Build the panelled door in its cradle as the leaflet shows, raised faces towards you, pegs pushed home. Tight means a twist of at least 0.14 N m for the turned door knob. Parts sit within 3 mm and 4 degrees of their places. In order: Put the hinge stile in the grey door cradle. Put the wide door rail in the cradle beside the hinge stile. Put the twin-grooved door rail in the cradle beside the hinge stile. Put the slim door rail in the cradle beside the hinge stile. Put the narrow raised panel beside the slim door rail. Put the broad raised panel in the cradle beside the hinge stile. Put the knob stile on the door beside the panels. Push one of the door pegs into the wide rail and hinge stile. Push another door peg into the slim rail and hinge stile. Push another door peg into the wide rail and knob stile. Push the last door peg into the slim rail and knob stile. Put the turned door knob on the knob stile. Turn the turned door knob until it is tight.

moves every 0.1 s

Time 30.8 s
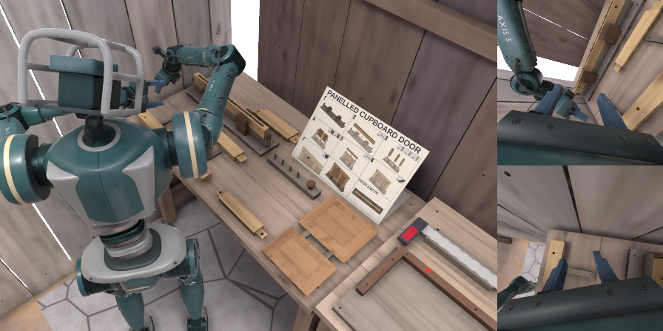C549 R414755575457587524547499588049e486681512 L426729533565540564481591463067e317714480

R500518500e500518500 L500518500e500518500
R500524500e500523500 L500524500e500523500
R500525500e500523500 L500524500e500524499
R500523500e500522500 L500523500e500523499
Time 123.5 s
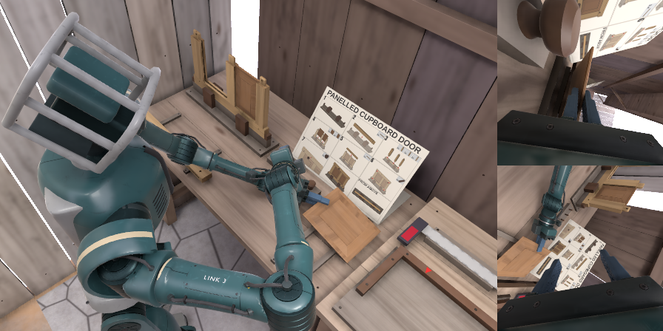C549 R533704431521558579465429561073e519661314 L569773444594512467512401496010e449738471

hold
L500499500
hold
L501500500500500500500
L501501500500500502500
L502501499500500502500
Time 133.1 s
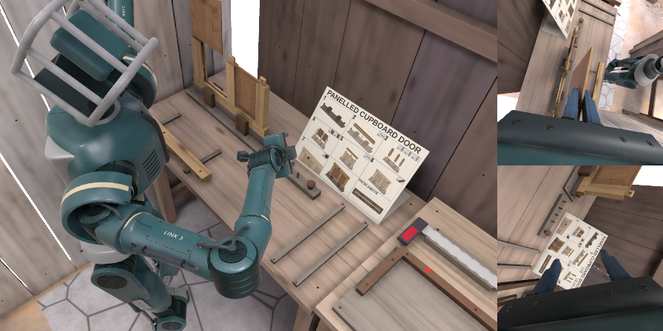C549 R531704442535558574477429567073e496661329 L465664575521588457427485434009e410627538

hold
L500499501
hold
hold
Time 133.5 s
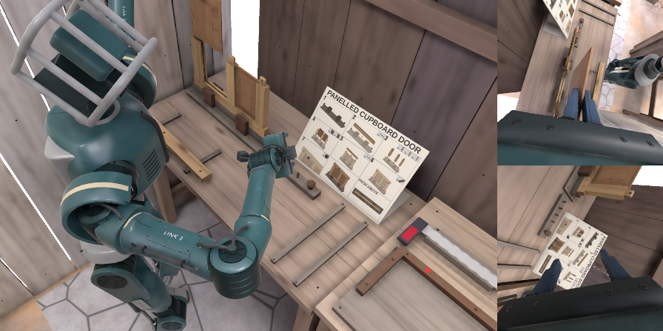C549 R531704442535558574477429567073e496661329 L465664576521588457427486433009e410627539

L500499500501500500500
hold
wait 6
L500499499
hold
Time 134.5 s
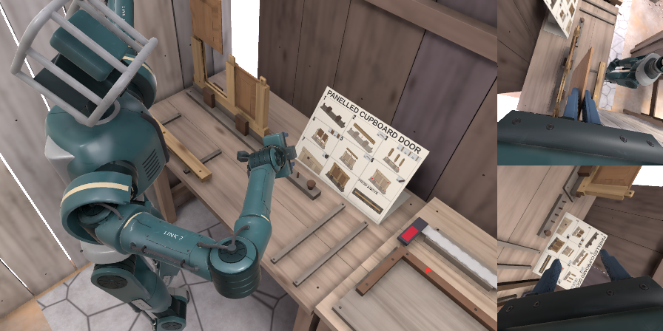C549 R531704442535558574477429567073e496661329 L465664576521588458427486433009e410626538

hold
hold
L503499503
L507499507499500500500
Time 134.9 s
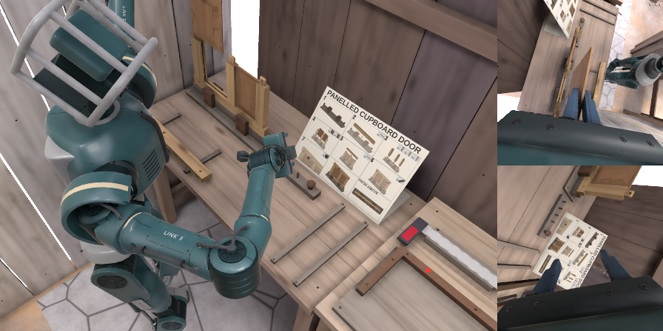C549 R531704442535558574477429567073e496661329 L466663576521588458427486433009e411627538

L511500510499501499500
L512501511499501499500
L509502508499501499500
L504503504
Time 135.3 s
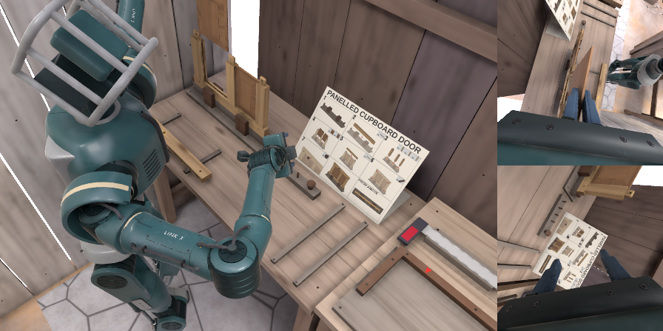C549 R531704442535558574477429567073e496661329 L470664580522587456426486435009e419631541

hold
L500500500
hold
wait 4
L500500500
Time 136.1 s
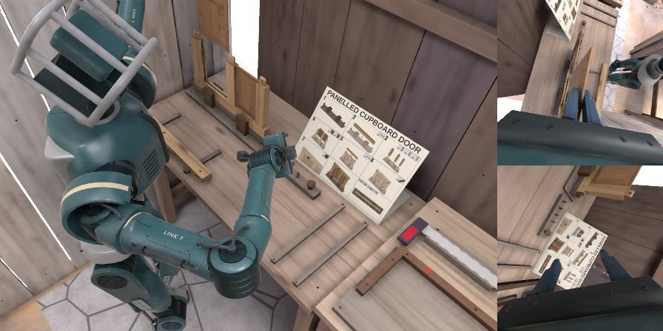C549 R531704442535558574477429567073e496661329 L471665581522587456426486435009e420631542

L500502500
L500505500
L499506500
L499505500
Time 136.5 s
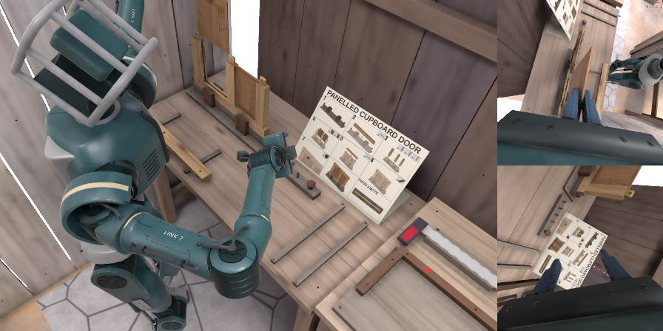C549 R531704442535558574477429567073e496661329 L471667581522587456426486435009e419631542

L500505500
L500505500
L500505500
L500505500
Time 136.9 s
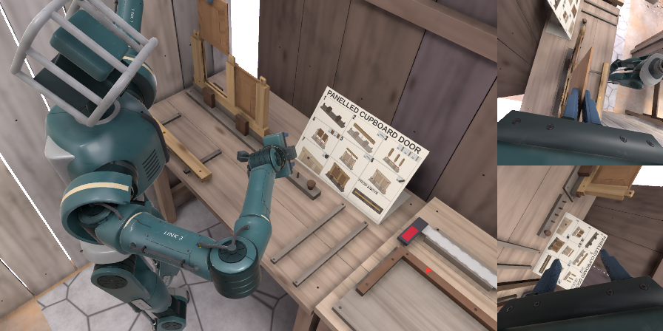C549 R531704442535558574477429567073e496661329 L471669581522587456426486435009e418632542

L500505500
L500505500
L500505500
L499505499
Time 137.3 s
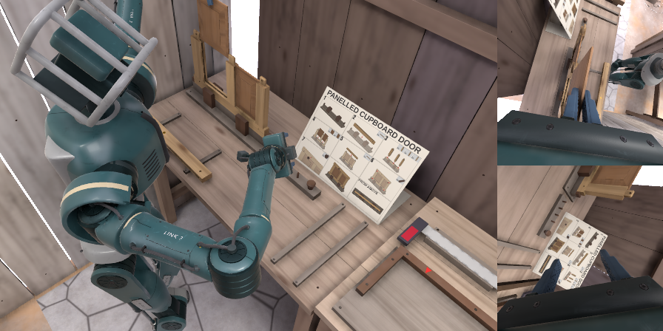C549 R531704442535558574477429567073e496661329 L471672581522587456426486435009e417632543

L499505499
L500505500
L500505500
L500505500
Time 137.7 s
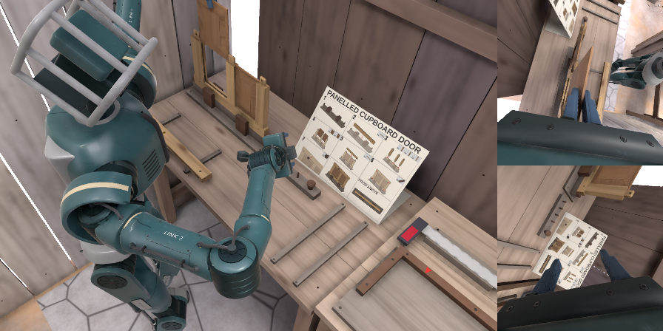C549 R531704442535558574477429567073e496661329 L471674581522587456426486435009e416633543

L500505500
L500505500
L500505500
L500504500
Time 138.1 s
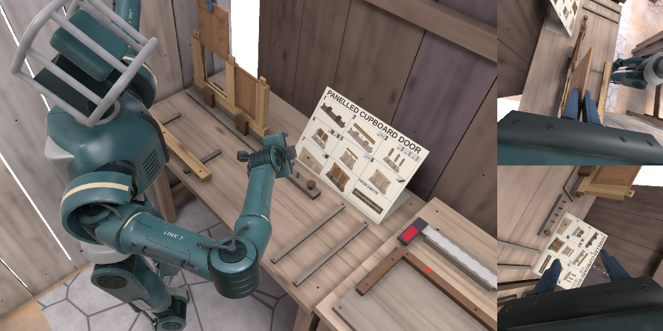C549 R531704442535558574477429567073e496661329 L471677581522587456426486435009e415633543

hold
hold
hold
L500503500
L500510500
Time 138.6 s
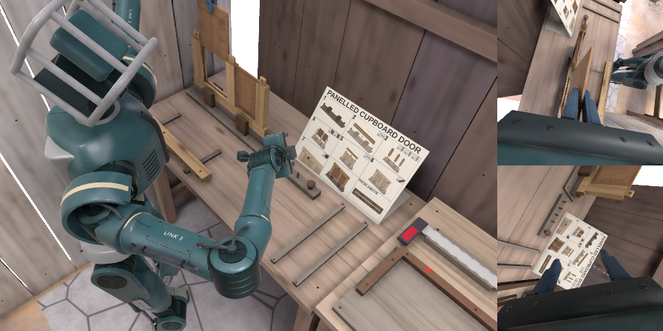C549 R531704442535558574477429567073e496661329 L471678581522587457426486435009e415634544

L499516500
L499517500
L500517500
L500517500
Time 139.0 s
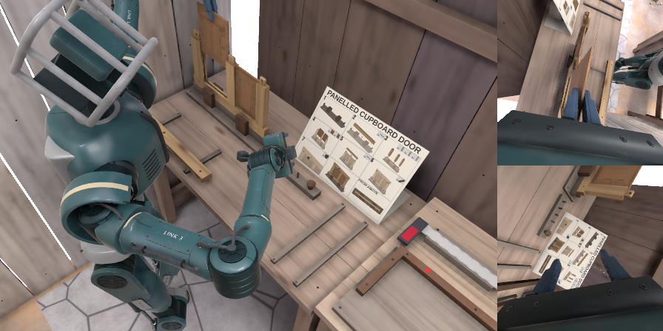C549 R531704442535558574477429567073e496661329 L471686581522587456426486435009e413636545

L500517500
L500517500
L500517500
L500517500
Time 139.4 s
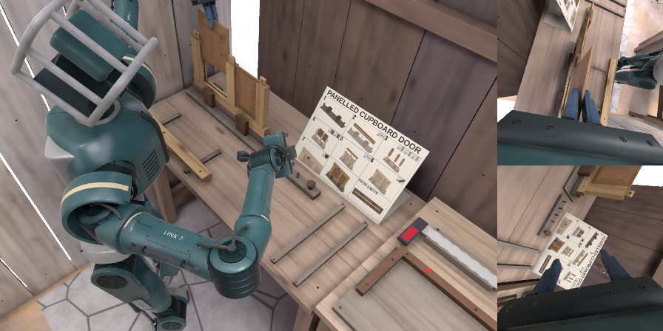C549 R531704442535558574477429567073e496661329 L471693581522587456426486435009e411638546

L500517500
L499517500
L499517500
L500517500
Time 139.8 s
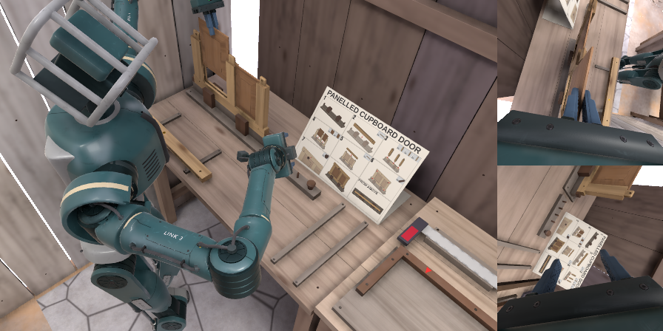C549 R531704442535558574477429567073e496661329 L471701580522587456426486435009e410641548

L500517500
L500518500
L500517500
L500517501
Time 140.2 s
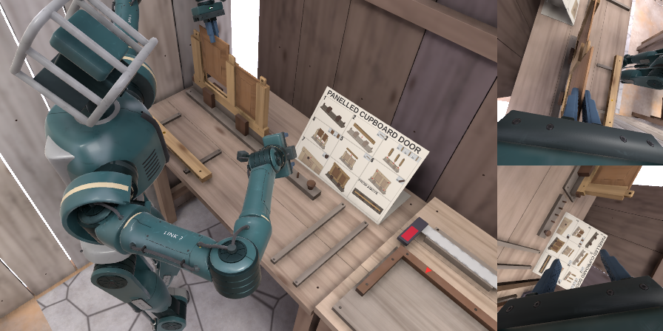C549 R531704442535558574477429567073e496661329 L471708580522587456426486435009e410644549

L500517500
L500517500
L500517500
L500517500
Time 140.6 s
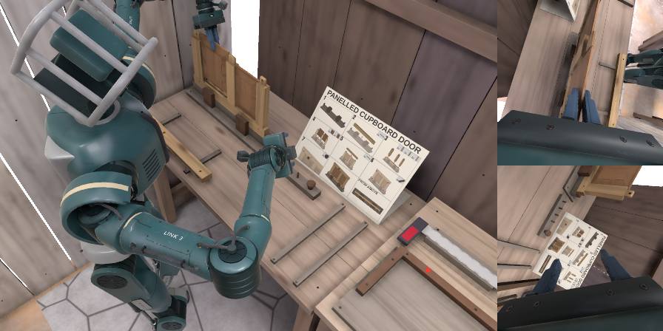C549 R531704442535558574477429567073e496661329 L471716580522587456426486435009e410647550

L500513500
L500506500
hold
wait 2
L500500500
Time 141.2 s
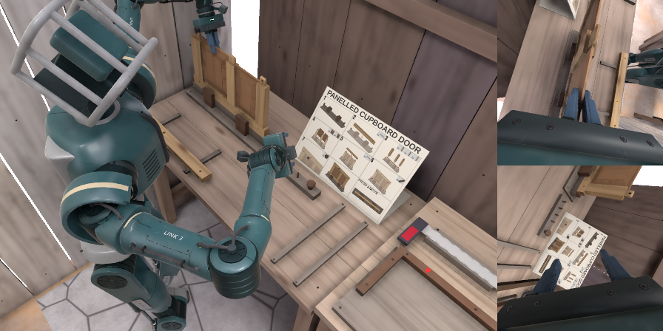C549 R531704442535558574477429567073e496661329 L471719580522587456426486435009e410649551

L500502500
L499504500
L499505500
L500504501
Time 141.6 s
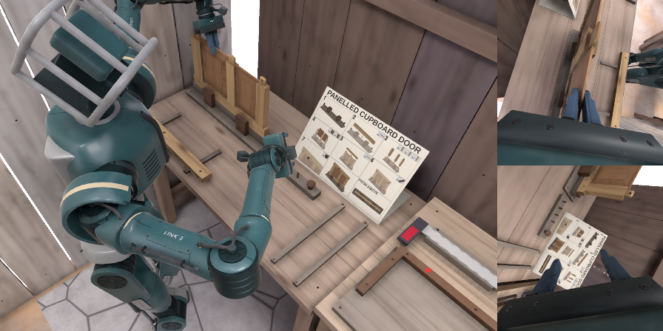C549 R531704442535558574477429567073e496661329 L470721580522587456426486435009e410650551

L500504501
L500504500
L500505500
L500505500
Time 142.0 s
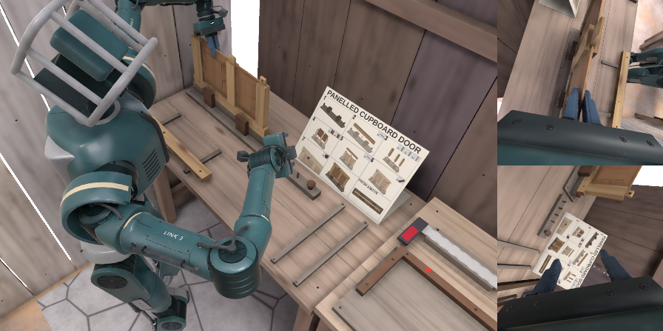C549 R531704442535558574477429567073e496661329 L471722580522587456425486435009e410651552

L499506500
L499508500
L500500501
hold
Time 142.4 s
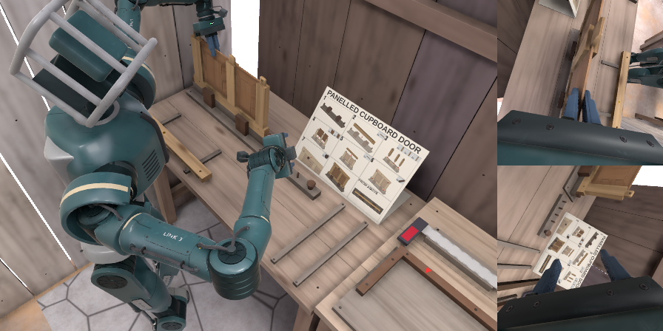C549 R531704442535557574477429566073e496661329 L471722580522587456425486435009e410651552

hold
hold
hold
L500501500500500500526
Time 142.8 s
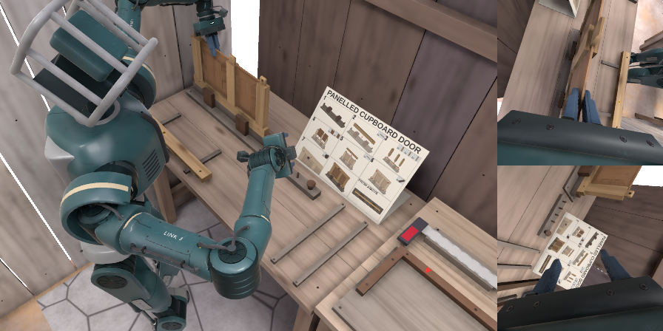C549 R531704442535558574477429567073e496661329 L471722580522587456425486435009e410651552

hold
hold
hold
hold
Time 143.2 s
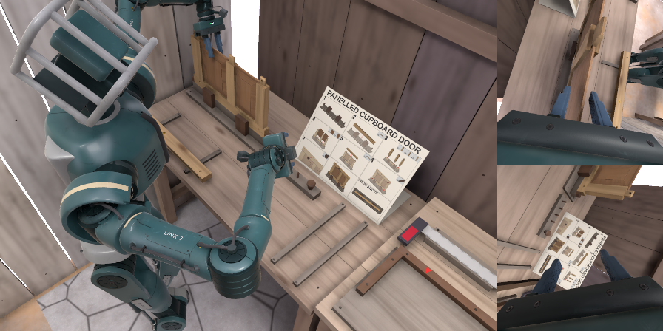C549 R531704442535558574477429567073e496661329 L471723581522587456426486435035e410651552

hold
hold
L500497500
L500493500
L500486499
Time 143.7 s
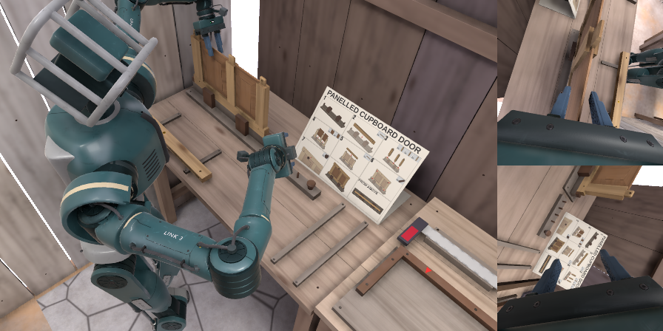C549 R531704442535558574477429567073e496661329 L471721580522587456426486435035e410651552

L499479498501500500500
L495474495
L491471492501501500500
L486471488
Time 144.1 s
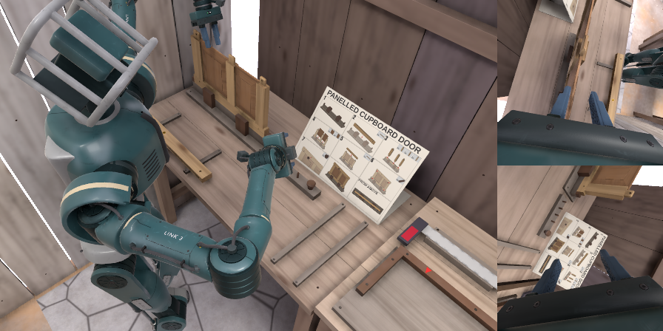C549 R531704442535558574477429567073e496661329 L468710578522588457425487435035e407644549

L483473485
L483479485e485477485
L487486488500500501500e489482488
L492494493
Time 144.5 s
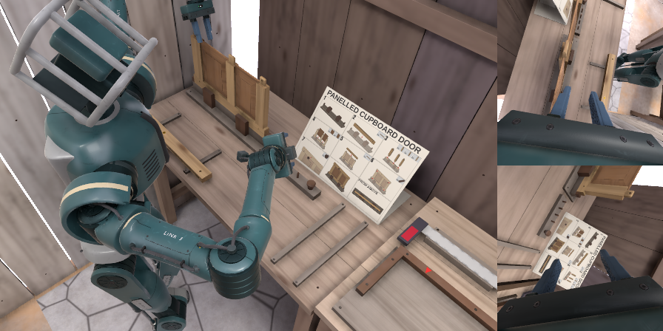C549 R531704442535558574477429567073e496661329 L462702572522588458425487435035e401635543

hold
L499500500
hold
hold
L504500496499501498500
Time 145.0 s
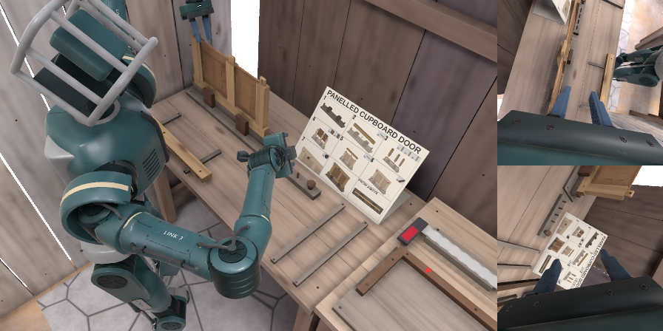C549 R531704442535558574477429567073e496661329 L461701572521588458425487435035e400634542

L509500490496503495500
L519500479492506491500
L528499468488509487500
L534498461486511484500
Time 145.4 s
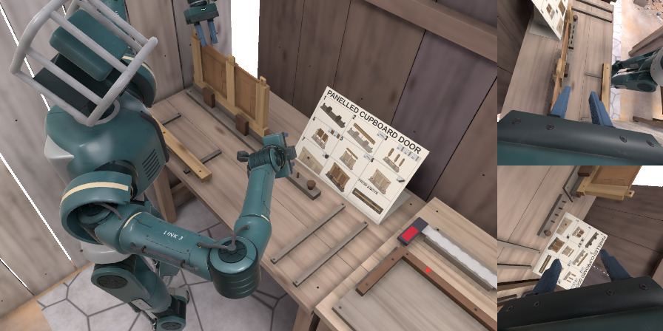C549 R531704442535558574477429567073e496661329 L469701564528580447419490443035e399639545

L536497459485512482500e503527513
L535494458484512481500e505529513
L532491457484512481500e507531513
L529485456485513481500
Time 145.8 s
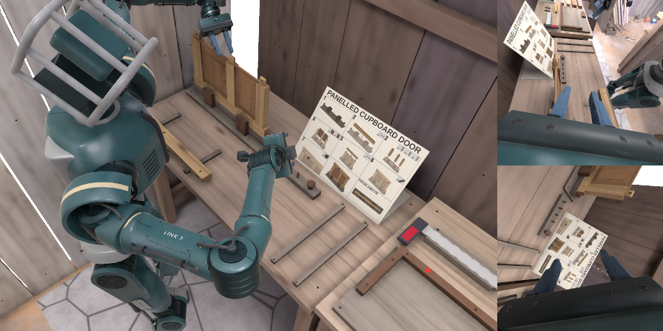C549 R531704442535558574477429567073e496661329 L483699546535557425409502459035e401651550

L526480456485513482500
L523474456486514481500
L520470456486514481500
L517467457486514481500
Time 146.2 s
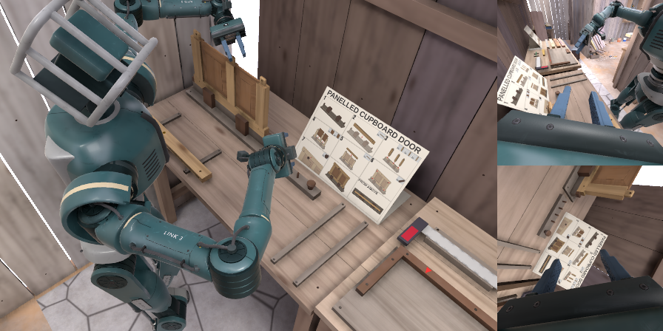C549 R531704442535558574477429567073e496661329 L493690529531534411405519474035e405666555

L515465457487514481500
L511463458487514481500
L507461459487515481500
L501459460488515481500
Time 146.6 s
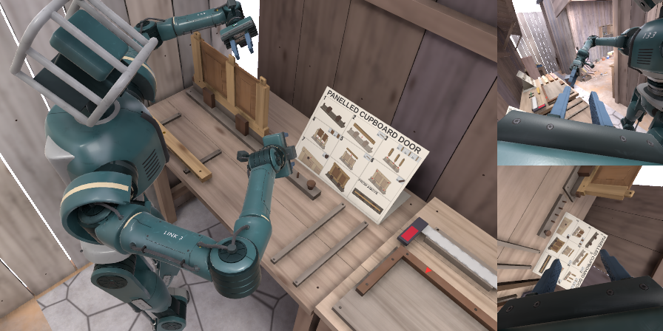C549 R531704442535558574477429567073e496661329 L498672509514506401411544490035e418688554

L496458462489515481500
L491457464489515481500
L487456465489516481500
L485456466489516482500
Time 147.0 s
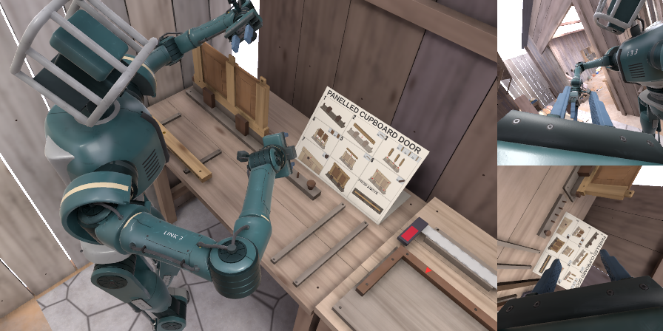C549 R531704442535558574477429567073e496661329 L495654493491490401426567500035e435698549

L485458468490515483500
L488467475492512486500e534501484
L492478483494508490500e523498489
L496489492496504495500
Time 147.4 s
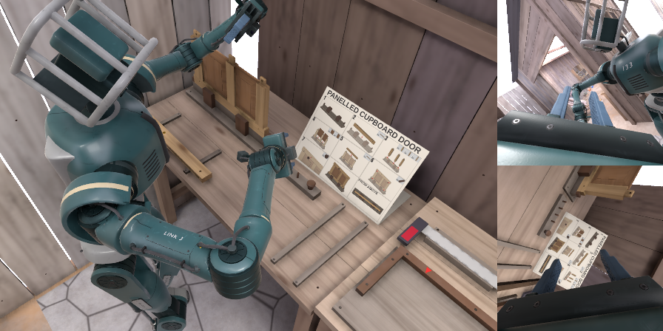C549 R531704442535558574477429567073e496661329 L490640482470483406442581504035e450698543

L499496498
hold
L500500500
hold
B500500505
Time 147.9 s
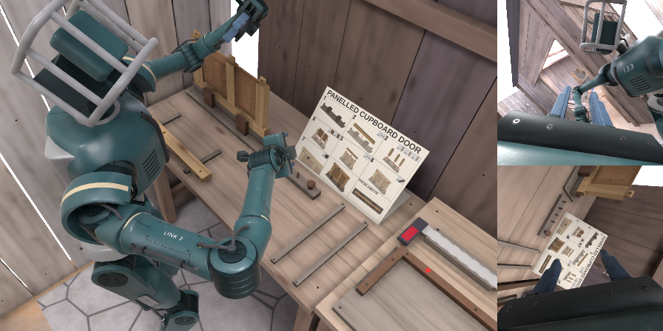C549 R531704442535558574477429567073e496661329 L489639482469482407443582503035e451699542

B501499518
B502498535
B503497550
B503497561
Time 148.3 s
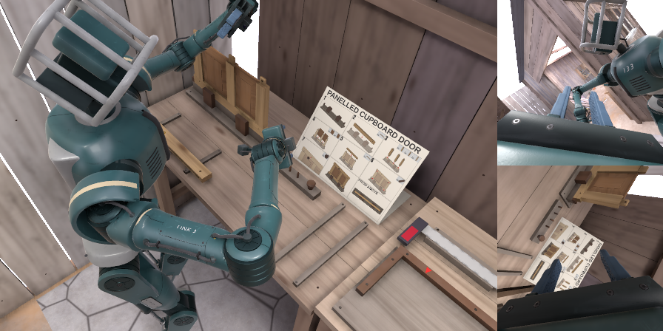C549 R530704453529558577471429564073e505661337 L484639488478482404443582498035e440699545

B503497568
B503497570
B504497568
B504497563
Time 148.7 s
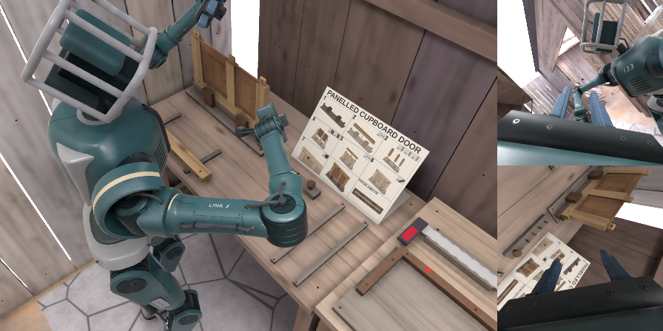C549 R523704473515558580460429558073e521661357 L472639500495482402444582488035e416699548

B503497553
B502498539
B501499523
hold
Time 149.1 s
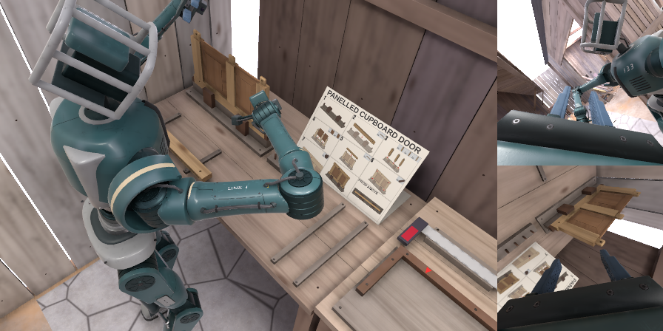C549 R516704488503558582452429552073e529661371 L461639507509482402446582480035e401699547

hold
hold
hold
hold
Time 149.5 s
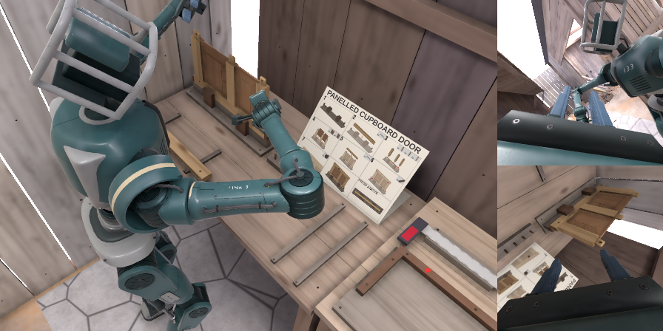C549 R515704488503558582452429551073e529661371 L461639507509482402446582480035e401699547

R496504504499501503494
R491508508497503507500
R483516515495506513500
R476523520493509518500
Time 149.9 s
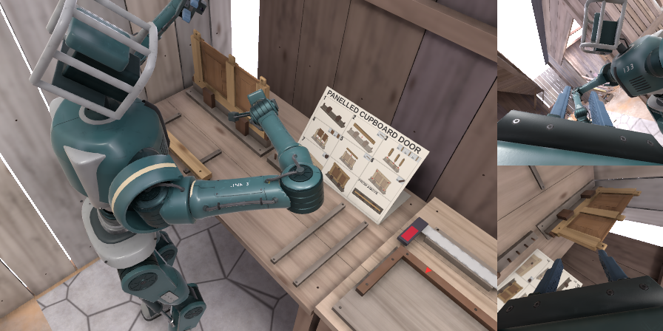C549 R512708491500561579462427556067e529663376 L461639507509482402446582480035e401699547

R470527523492511521500
R467530523491511522500e497517540
R464532521491511522500e495517538
R462533520492512522500
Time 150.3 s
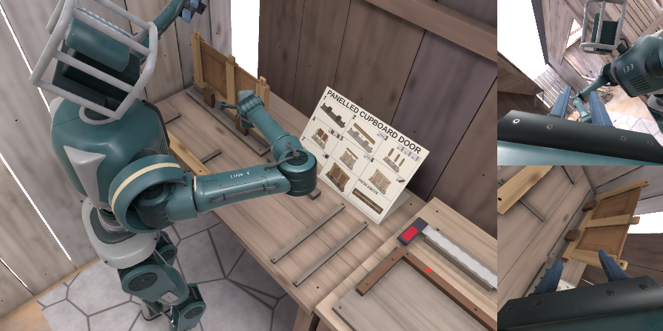C549 R498720501491569572495428569067e528670392 L461639507509482402446582480035e401699547

R459535518491513522500
R456536516491512522500
R454537514491512521500
R454538513490513521500
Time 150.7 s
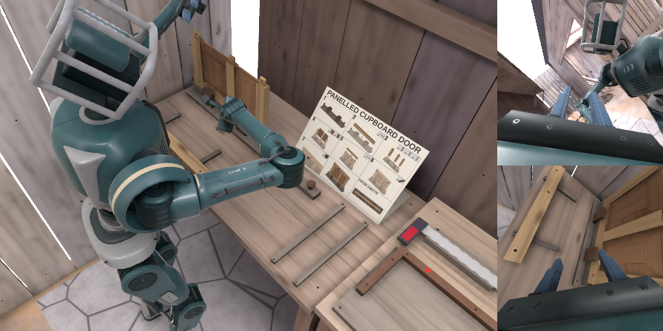C549 R480736508481574565530442575067e523683407 L461639507509482402446582480035e401699547

R453538511490513521500
R451539509490513521500e478534525
R450539508489513520500
R450538507488513520500
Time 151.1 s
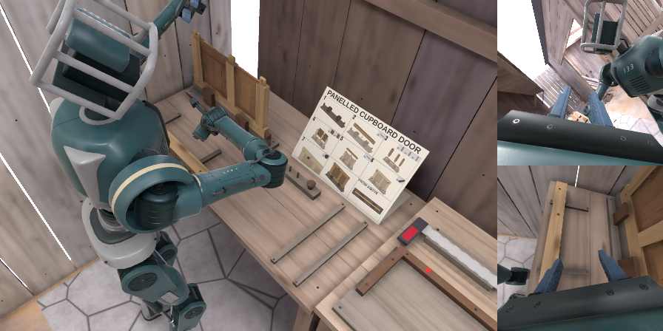C549 R459753513469576558559468574067e514698418 L461639507509482402446582480035e401699547

R451537505488512519500
R455534504489511517500
R466525503492509513500
R479516502495506509500
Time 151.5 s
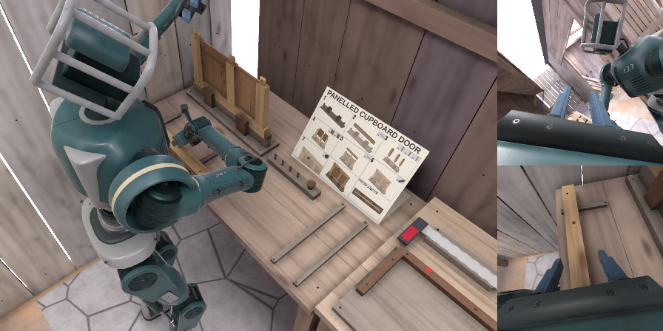C549 R441767514459575552575496566067e502711424 L461639507509482402446582480035e401699547

R491507501
R497502500
hold
hold
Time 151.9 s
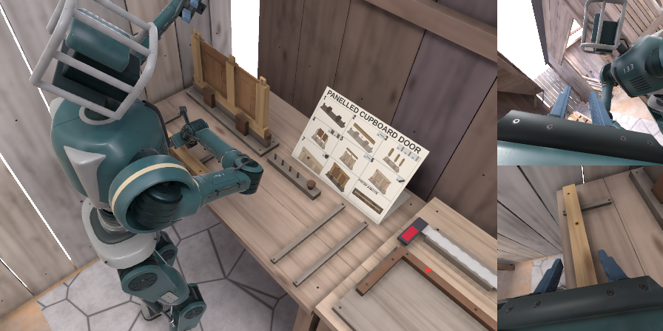C549 R438769515458575551577500564067e500713424 L461639507509482402446582480035e401699547

R500506500
R500513500
R500520500
R500525500
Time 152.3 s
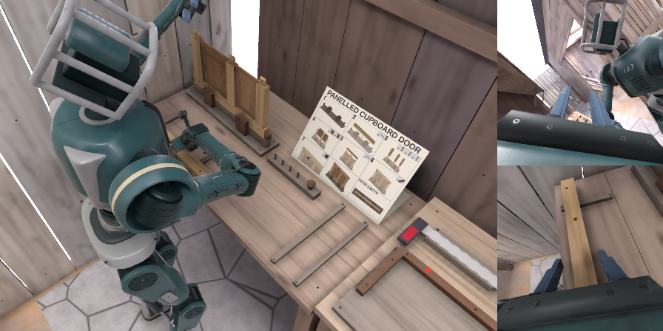C549 R438775515458575551577500564067e498715424 L461639507509482402446582480035e401699547

R500527500
R500525500
R500518500
R499511500
